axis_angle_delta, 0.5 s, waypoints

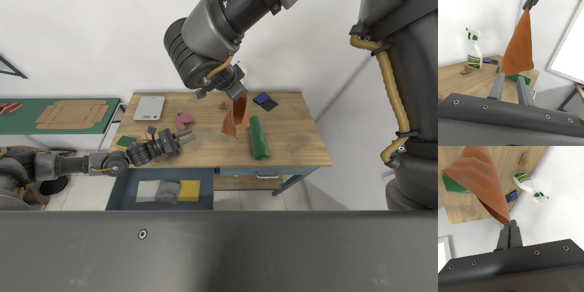R 560 -67 1240, 61 -40 -68, 75 58 33, 2. L 476 117 1072, 48 -88 -7, -88 -48 0, 27. Base. Head 0 59. Camera 117 1 1574, 52 0 -86, 0 -100 0

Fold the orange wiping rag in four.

right position: -0.7 -1.3 -0.6; rotation: 0.29 0.29 -0.91 22.9; gripper: 0.0
left position: 0.0 0.0 0.0
